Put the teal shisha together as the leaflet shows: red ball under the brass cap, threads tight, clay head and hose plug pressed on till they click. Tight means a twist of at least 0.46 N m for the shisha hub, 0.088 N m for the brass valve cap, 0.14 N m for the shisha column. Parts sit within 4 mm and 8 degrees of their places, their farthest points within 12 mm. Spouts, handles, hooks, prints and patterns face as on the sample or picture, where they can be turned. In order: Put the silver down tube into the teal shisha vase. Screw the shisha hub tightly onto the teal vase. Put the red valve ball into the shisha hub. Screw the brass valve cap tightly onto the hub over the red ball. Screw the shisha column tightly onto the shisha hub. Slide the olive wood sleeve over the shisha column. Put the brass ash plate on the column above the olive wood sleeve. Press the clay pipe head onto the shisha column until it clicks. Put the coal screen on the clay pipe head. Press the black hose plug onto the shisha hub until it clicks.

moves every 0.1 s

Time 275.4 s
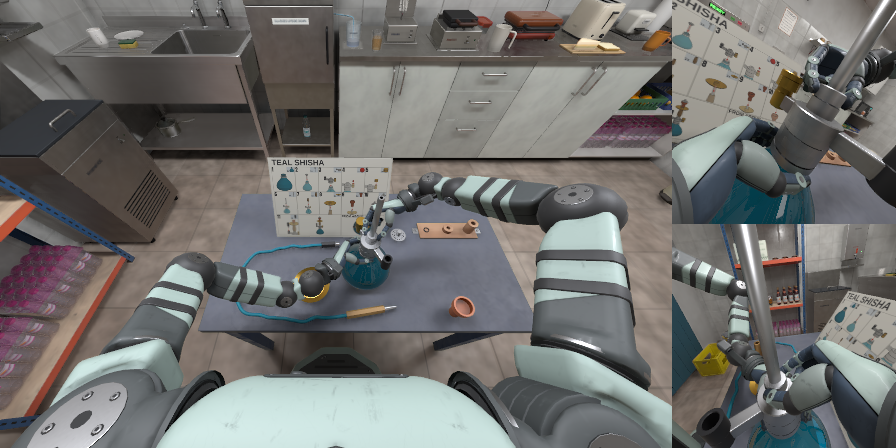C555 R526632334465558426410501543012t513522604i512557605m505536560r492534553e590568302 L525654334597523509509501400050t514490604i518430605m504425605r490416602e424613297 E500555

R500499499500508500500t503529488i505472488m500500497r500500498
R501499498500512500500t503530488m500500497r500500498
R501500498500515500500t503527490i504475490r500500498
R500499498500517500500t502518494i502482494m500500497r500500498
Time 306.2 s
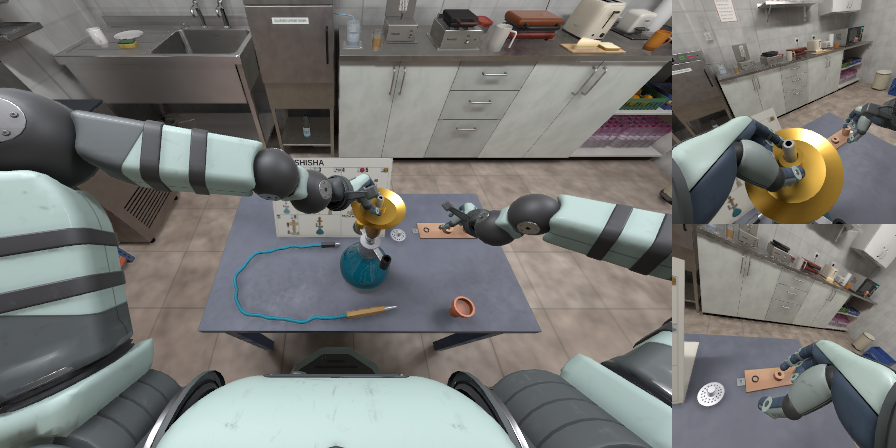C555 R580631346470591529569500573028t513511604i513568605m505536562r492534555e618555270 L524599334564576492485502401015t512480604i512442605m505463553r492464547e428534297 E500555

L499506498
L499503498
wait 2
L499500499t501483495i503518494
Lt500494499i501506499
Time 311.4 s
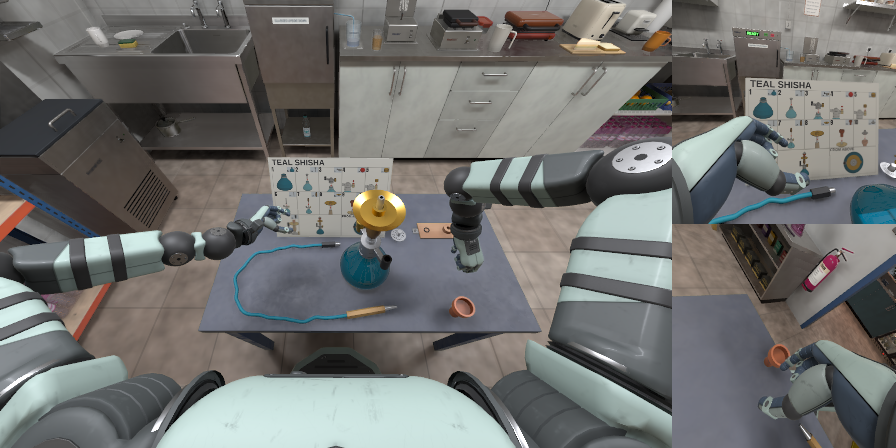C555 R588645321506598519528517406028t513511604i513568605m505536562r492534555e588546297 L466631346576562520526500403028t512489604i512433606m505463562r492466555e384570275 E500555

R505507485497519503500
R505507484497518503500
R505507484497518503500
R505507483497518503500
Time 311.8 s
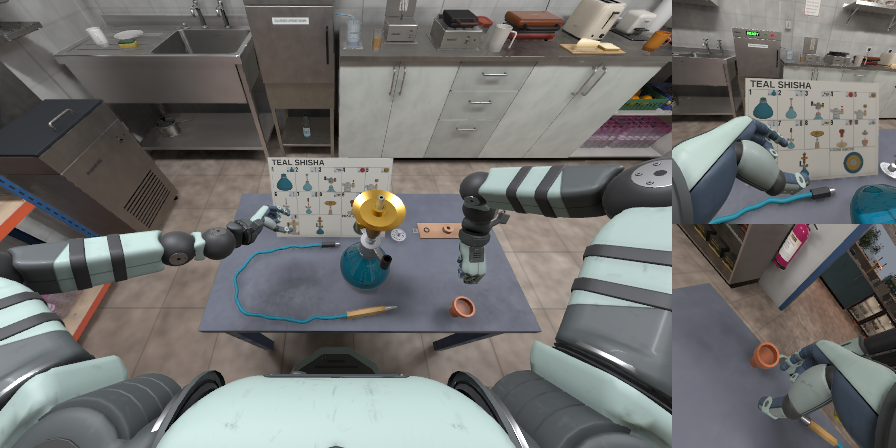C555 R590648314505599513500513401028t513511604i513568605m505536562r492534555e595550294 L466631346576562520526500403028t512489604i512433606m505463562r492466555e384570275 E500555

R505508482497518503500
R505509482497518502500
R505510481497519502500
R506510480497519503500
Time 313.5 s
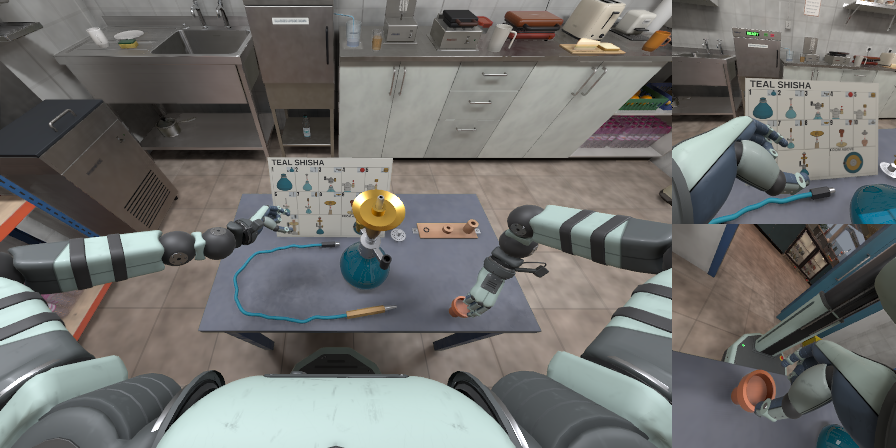C555 R595658296501600500443501418043t513502605i514578606m504539582r492532570e615562278 L466631346576562520526500403028t512489604i512433606m505463562r492466555e384570276 E500555

Rt500487498m499545524r498551534
Rm500530507r499543513
Rm500515499r500523500
Ri500501500m500508499r500512498
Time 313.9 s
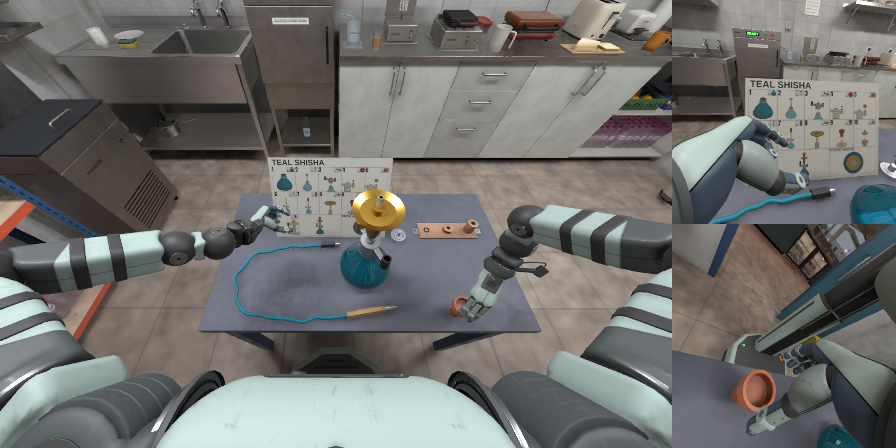C555 R595658296501600500443501418081t513490603i518589604m503585606r490583603e615562278 L466631346576562520526500403028t512489604i512433606m505463562r492466555e384570276 E500555

R500501499t500501500i500496501m500500499r500502499
R500509499t500504501m500497500
R500518499t500508502i500493502m500495500
R499521499t500503501i500499501m500499501
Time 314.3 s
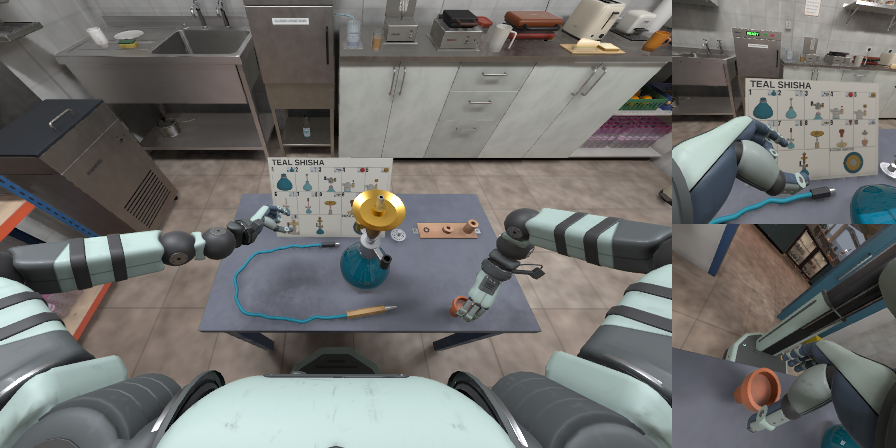C555 R595662296501600500443501418078t513493604i518584605m503585605r490585602e614564280 L466631346576562520526500403028t512489604i512433606m505463562r492466555e384570276 E500555

R499520500
R499517499m500501500
R500513499
R500507499501500501500
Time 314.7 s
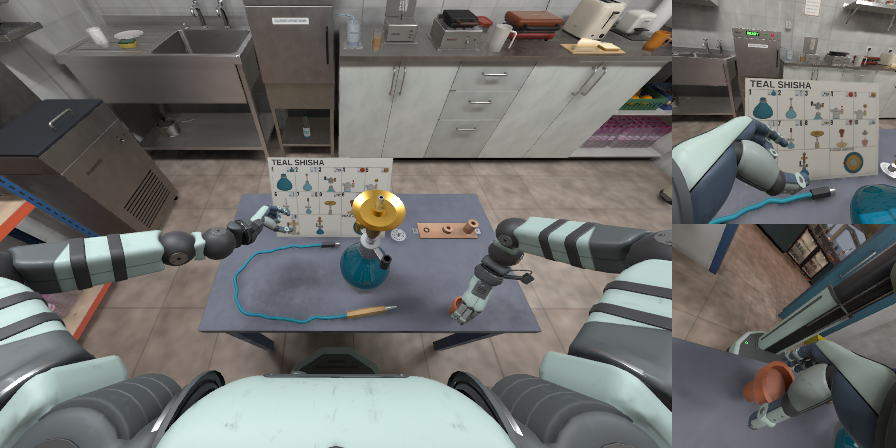C555 R595670296501600500443501418078t513494605i518584606m503585605r490585602e613569282 L466631346576562520526500403028t512489604i512433606m505463562r492466555e384570276 E500555

hold
hold
hold
Rt500503500m500496500r500497500
Rt500505500i500498500m500495500r500495500
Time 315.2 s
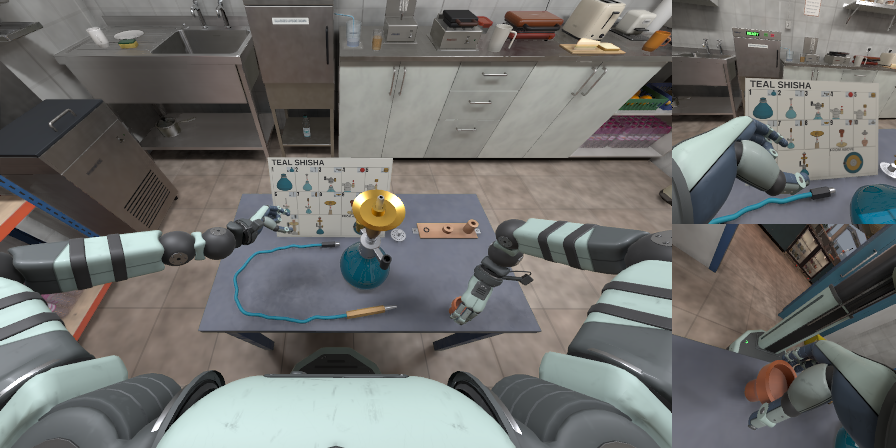C555 R595671296500600501443501418077t513495605i518584606m503584605r490585602e613569282 L466631346576562520526500403028t512489604i512433606m505463562r492466555e384570276 E500555

Rm500495500
Rt500504500i500498499m500495500r500495500
Rt500504500i500497499m500495500r500495500
Rt500504500i500497500m500495500r500495500
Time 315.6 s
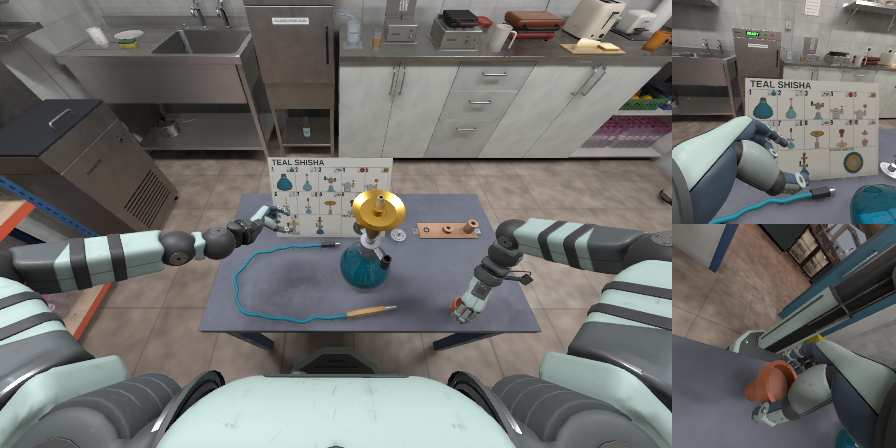C555 R595671296500600501443501418066t513501605i518581605m503577605r490578602e613569282 L466631346576562520526500403028t512489604i512433606m505463562r492466555e384570276 E500555

Rt500504500i500495500m500495500r500495500
Rt500504500i500495500m500495500r500495500
Rt500504500i500496500m500495500r500495500
Rt500504500i500495500m500495500r500495500
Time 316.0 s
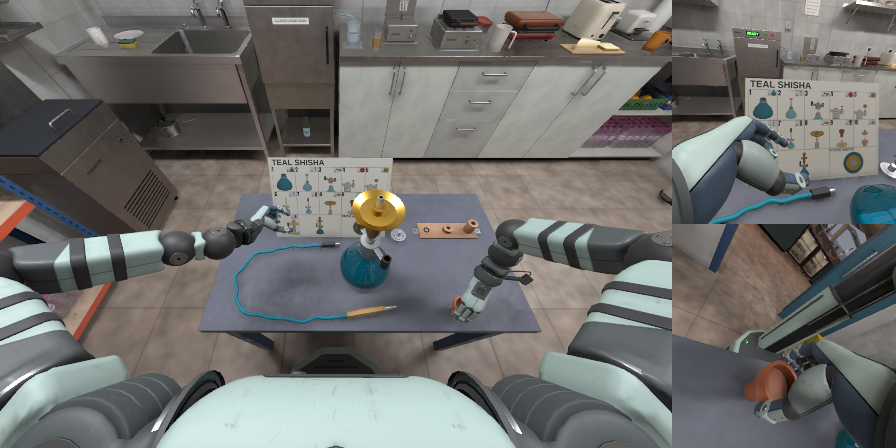C555 R595671296500600501443501418056t513505605i518575605m503572605r490572602e613569282 L466631346576562520526500403028t512489604i512433606m505463562r492466555e384570276 E500555

Rt500499500i500495500m500501500r500495500
Ri500496500m500501500r500495500
Ri500495500r500495500
Rt500507500i500496500m500498500r500499500
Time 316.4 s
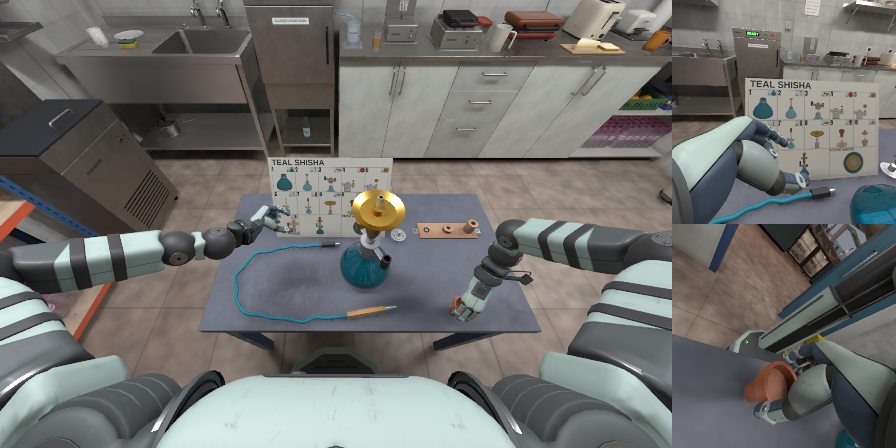C555 R595671296500600501443501418055t513503605i518570605m503572605r490566602e613569282 L466631346576562520526500403028t512489604i512433606m505463562r492466555e384570276 E500555

Rt501527497i500487499m500492499
Rt503543489i499479496m500487497
R500494499t504546486i499474494m500486497r500493499
R500483499t504546484i499471493m501483496r500491498
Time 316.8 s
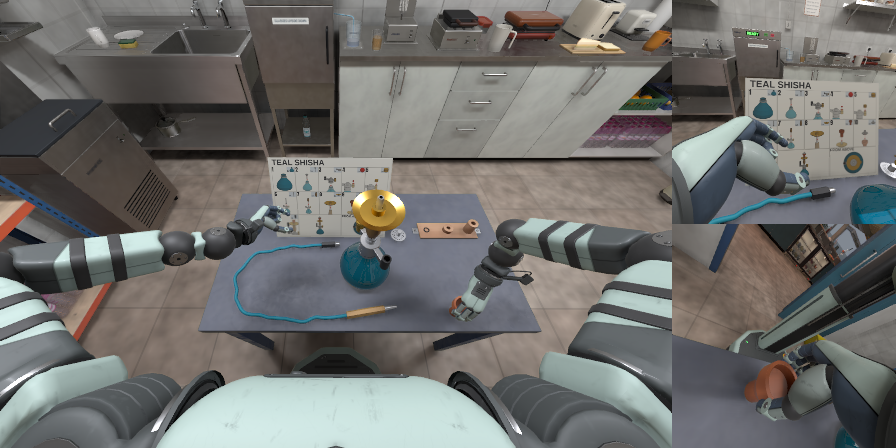C555 R595670296500600501443501418050t513508605i517570605m503571605r489566602e613568282 L466631346576562520526500403028t512489604i512433606m505463562r492466555e384570276 E500555

R498473500501499500500
R496467500502497502500
R494467501504493504500r501493499
R492471502507489507500
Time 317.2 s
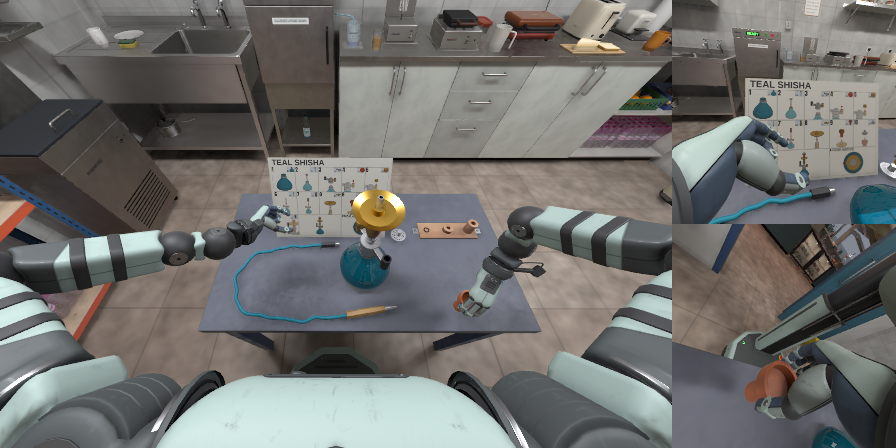C555 R594657297497600504447502415049t515508605i517569605m503570605r489565602e616561277 L466631346576562520526500403028t512489604i512433606m505463562r492466555e384570276 E500555

R490475503509487508500
R489476504509486509500
R489475504510486509500
R489475504510486509500t501546483e501486490
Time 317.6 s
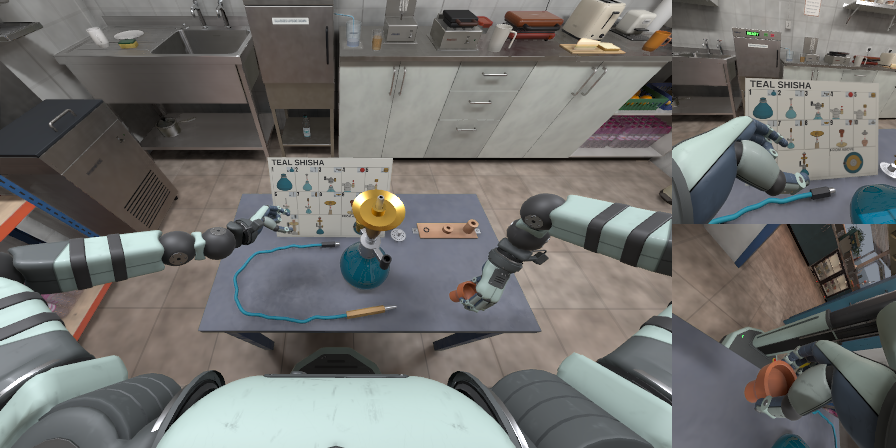C555 R589646299482597516465509407049t515508605i517569605m503570605r489565602e618556271 L466631346576562520526500403028t512489604i512433606m505463562r492466555e384570276 E500555

R489476504509486509500
R489477504509486508500
R489477504510486508500
R490478504510486508500e503497491
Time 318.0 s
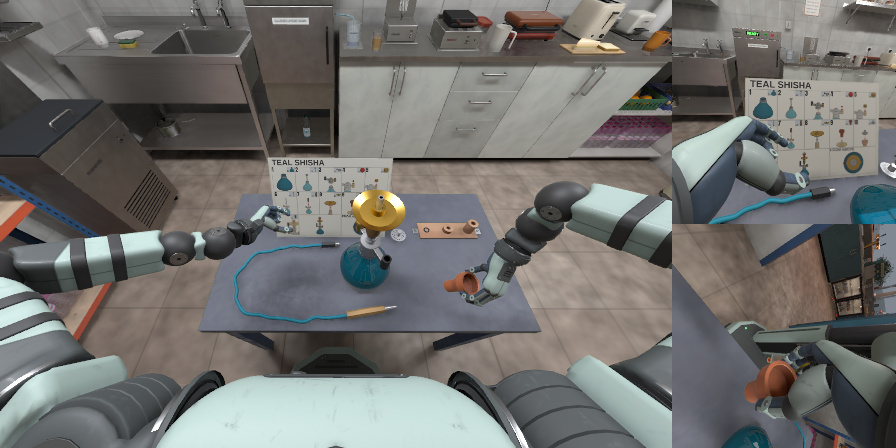C555 R583636302465591524484520403049t514508605i517569605m503570605r489565602e618551266 L466631346576562520526500403028t512489604i512433606m505463562r492466555e384570276 E500555

R491479504509486508500
R491480504509486508500t500545484
R490480504510486508500
R490481504510486508500
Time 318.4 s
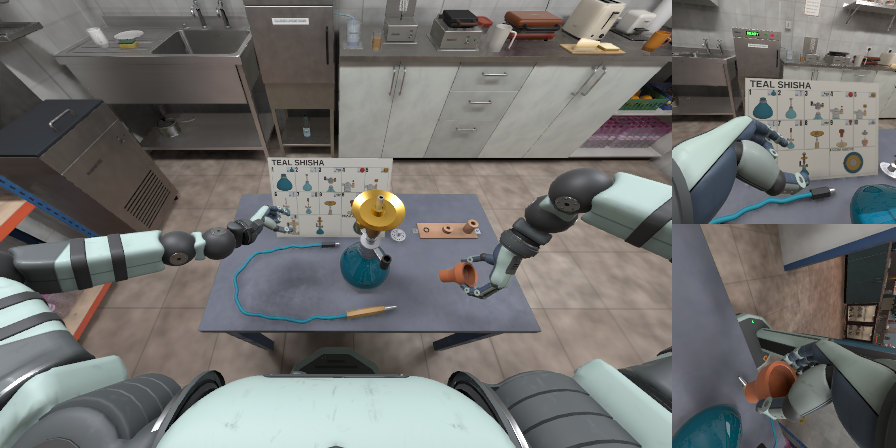C555 R579627304449582528502533406049t513508605i517569605m503570605r489565602e619550263 L466631346576562520526500403028t512489604i512433606m505463562r492466555e384570276 E500555

R491482504509486508500
R491483504509486507500
R491484505510486507500
R491485505510485507500
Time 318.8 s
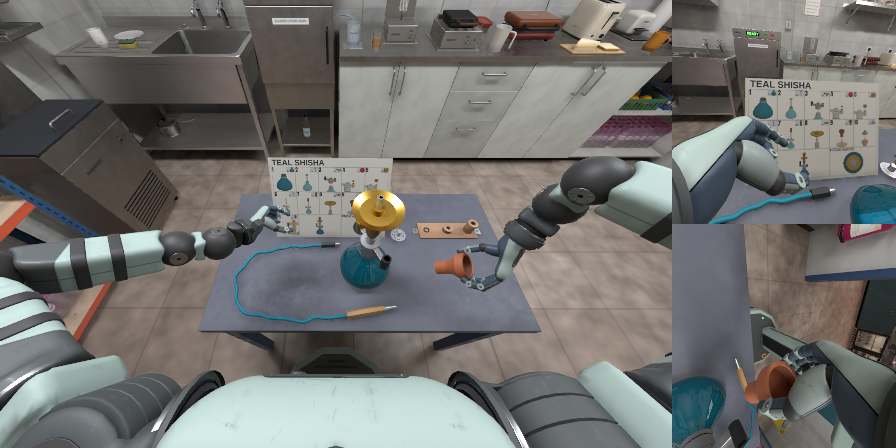C555 R574619307435571526517547413049t512507605i517569605m503570605r489565602e619547261 L466631346576562520526500403028t512489604i512433606m505463562r492466555e384570276 E500555

R492485504510485507500
R492486504510486507500
R492487504510486507500
R492487504510485507500
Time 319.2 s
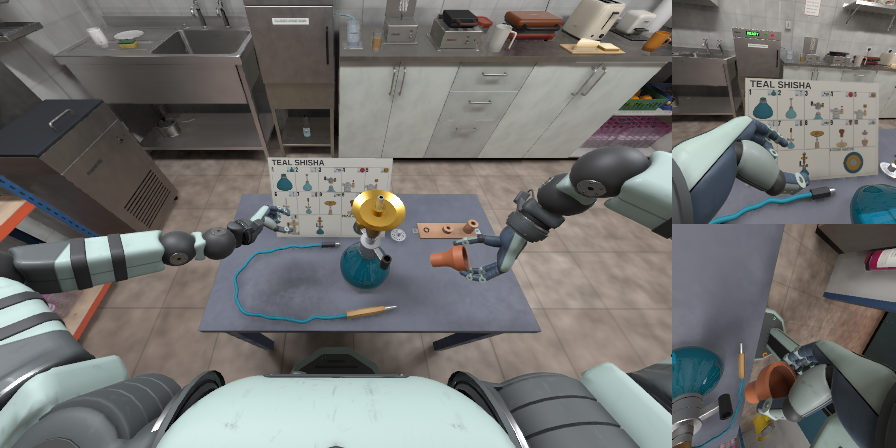C555 R570613309423560520529562427049t512507605i517569605m503570605r489565602e618545261 L466631346576562520526500403028t512489604i512433606m505463562r492466555e384570276 E500555

R492487505510485506500
R492487505511486506500
R491487504511486506500
R492488504510485506500
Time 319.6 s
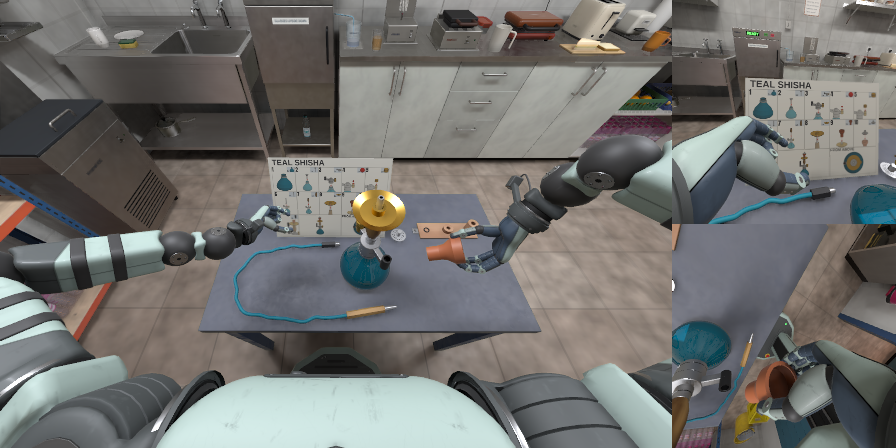C555 R566607311414550511537575446049t512507605i517569605m503570605r489565602e617543260 L466631346576562520526500403028t512489604i512433606m505463562r492466555e384570276 E500555

R492488504510485506500t503546484
R492489505510486506500
R492489505510485506500
R492489504510485506500
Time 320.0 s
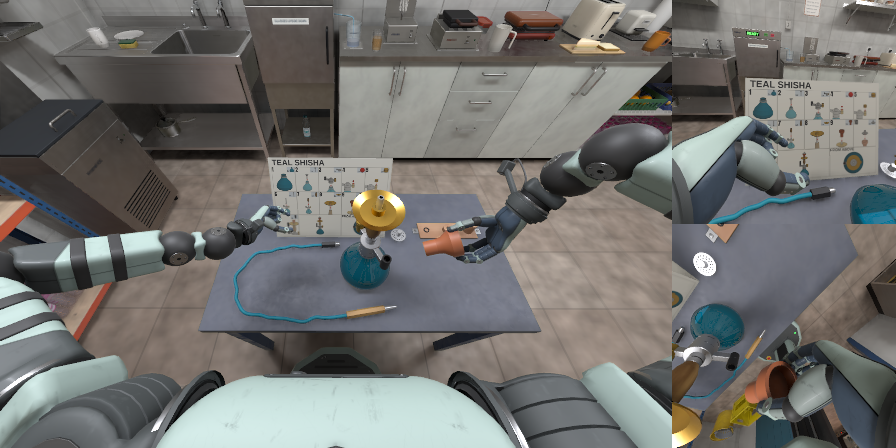C555 R563602313409542497540585467049t512507605i517569605m503570605r489565602e616541261 L466631346576562520526500403028t512489604i512433606m505463562r492466555e384570276 E500555

R492489504511486505500
R492489504511485505500
R492489504511485505500
R492490505510486505500
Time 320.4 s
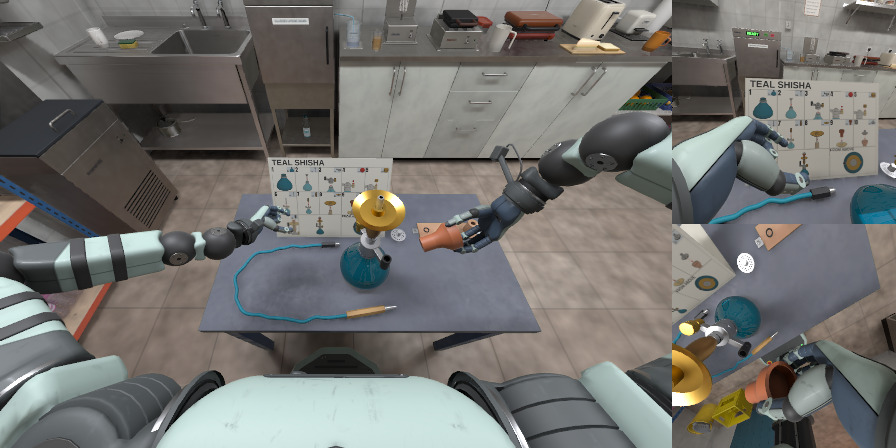C555 R559598315408536483538592490049t512507605i517569605m503570605r489565602e614538262 L466631346576562520526500403028t512489604i512433606m505463562r492466555e384570276 E500555

R492490505510485505500
R492490504511485505500
R492490504511485505500
R492490504510486505500
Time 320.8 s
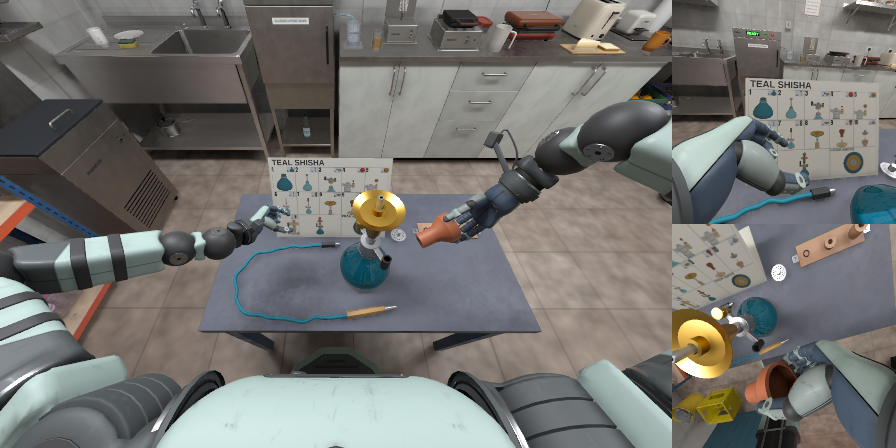C555 R556593317412534468531594513049t512507605i517569605m503570605r489565602e612536264 L466631346576562520526500403028t512489604i512433606m505463562r492466555e384570276 E500555

R494493503508489504500
Rt504546484
R500499499
R500499498500500500500
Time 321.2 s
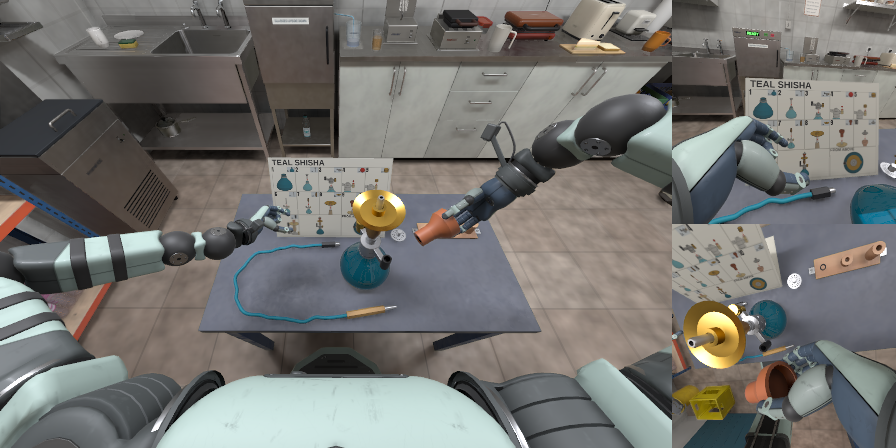C555 R555592318414533461526594523049t512507605i517569605m503570605r489565602e611535265 L466631346576562520526500403028t512489604i512433606m505463562r492466555e384570276 E500555

hold
R498497500503497501500
R495493503507491503500
R492491504510486504500
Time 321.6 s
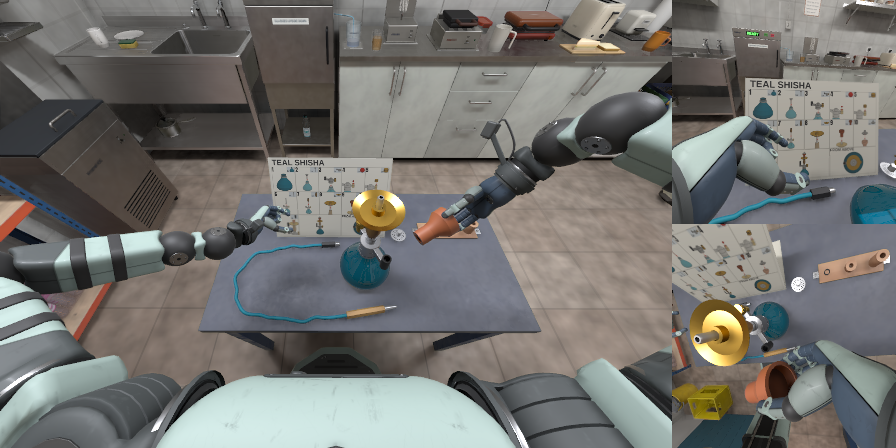C555 R554590318416534458523593529049t512507605i517569605m503570605r489565602e610534265 L466631346576562520526500403028t512489604i512433606m505463562r492466555e384570276 E500555

R491491504510485504500
R492490504511485504500
R492490504511485504500
R492490503511485504500
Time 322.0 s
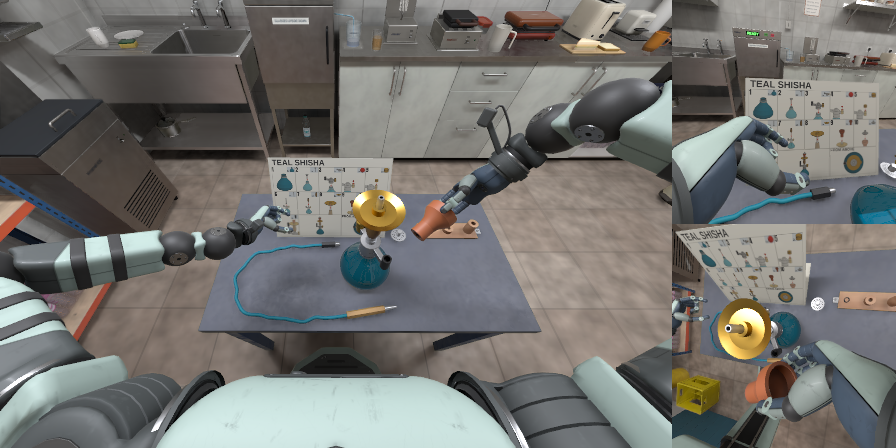C555 R550587320425537445508588548049t512507605i517569605m503570605r489565602e607532267 L466631346576562520526500403028t512489604i512433606m505463562r492466555e384570276 E500555

R492491503511485504500
R492491503511485504500
R492491503510485504500
R492491503510485504500
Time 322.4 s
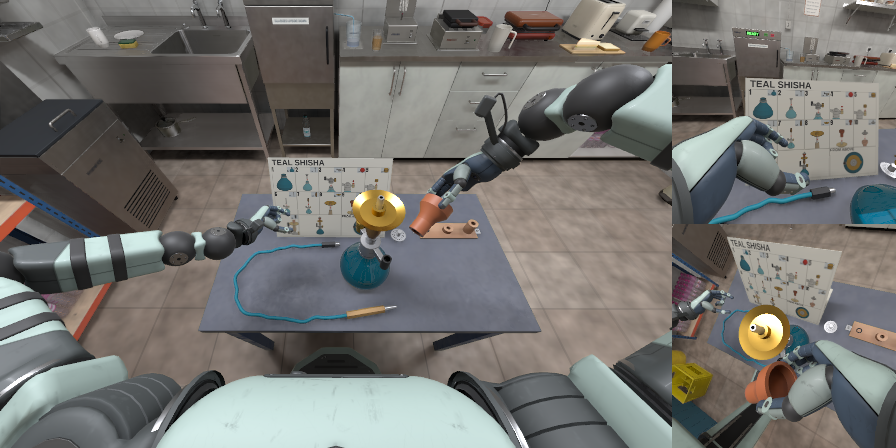C555 R547583321437543435491579561049t512507605i517569605m503570605r489565602e604529269 L466631346576562520526500403028t512489604i512433606m505463562r492466555e384570276 E500555

R492491503511486504500
R492491503511486504500
R492491503511485504500
R492491503511485504500
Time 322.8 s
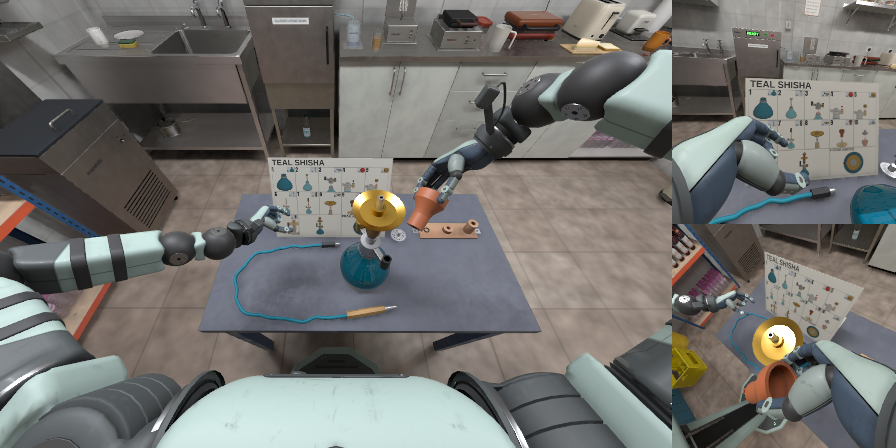C555 R544580323450551430471566569049t512507605i517569605m503570605r489565602e601527271 L466631346576562520526500403028t512489604i512433606m505463562r492466555e384570276 E500555

R492492502511485504500
R493492502511485503500
R493491502511485503500
R492492502511486504500
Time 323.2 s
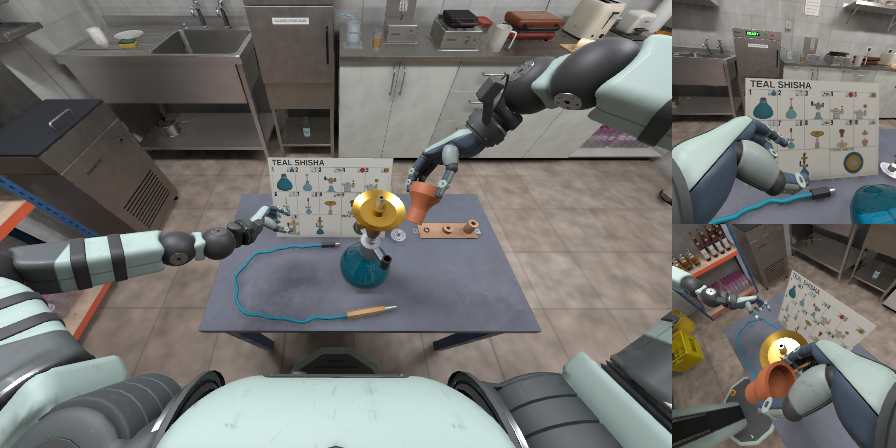C555 R541577325463561429452553570049t512507605i517569605m503570605r489565602e597525272 L466631346576562520526500403028t512489604i512433606m505463562r492466555e384570276 E500555

R492492502511486504500
R493492502511485503500
R493493502511485503500
R493493502511485503500
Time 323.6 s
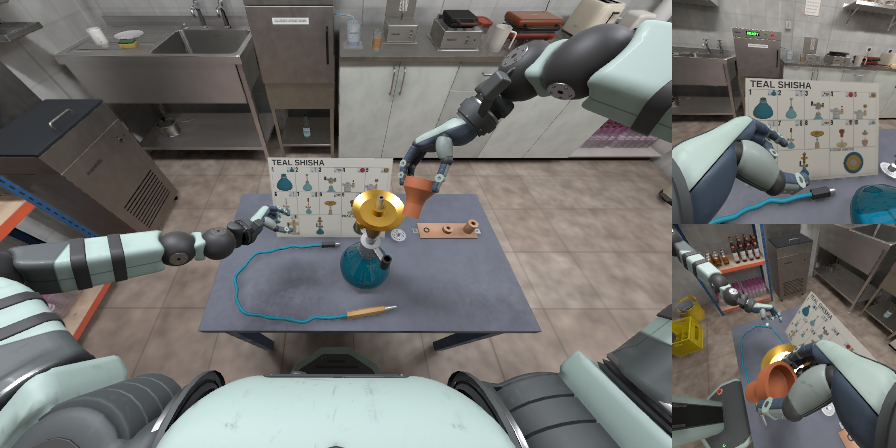C555 R538574326476571434434538565049t512507605i517569605m503570605r489565602e594523274 L466631346576562520526500403028t512489604i512433606m505463562r492466555e384570276 E500555

R493493501511485503500
R493494501510485503500
R494494501510485503500
R494495501511485503500
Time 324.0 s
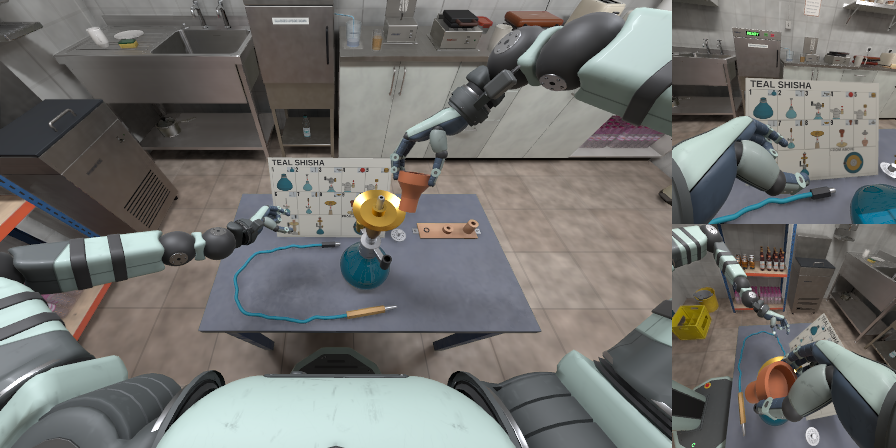C555 R535572328487580442419526553049t512507605i517569605m503570605r489565602e591522275 L466631346576562520526500403028t512489604i512433606m505463562r492466555e384570276 E500555

R493495501511485503500
R494496501511485503500
R494496501511485503500
R494496501511485503500
